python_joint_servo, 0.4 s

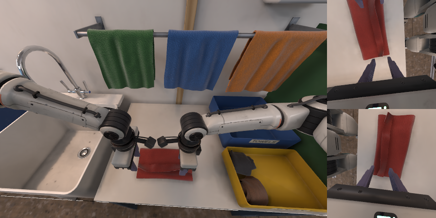R joints 80 29 -99 121 78 -82 6, 313 -79 860, -5 0 -100, 100 -5 -5, 54. L joints 105 31 -122 128 85 -63 1, 319 118 879, 0 0 -100, -100 5 0, 46. Torso joints 388. Base. Head 0 45. Camera 151 -1 1360, 71 0 -71, 0 -100 0
right.servo_j([1.400, 0.514, -1.732, 2.118, 1.365, -1.437, 0.107])
right.gripper.move(0.054)
left.servo_j([1.831, 0.543, -2.125, 2.229, 1.492, -1.105, 0.019])
left.gripper.move(0.046)
torso.move(0.388)
base.move(0.000, 0.000, 0.000)
head.move(0.000, 0.787)

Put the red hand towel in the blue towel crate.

right.servo_j([1.364, 0.314, -1.672, 1.663, 1.530, -1.450, -0.162])
left.servo_j([1.927, 0.731, -2.121, 2.172, 1.551, -1.153, -0.239])
head.move(0.002, 0.787)
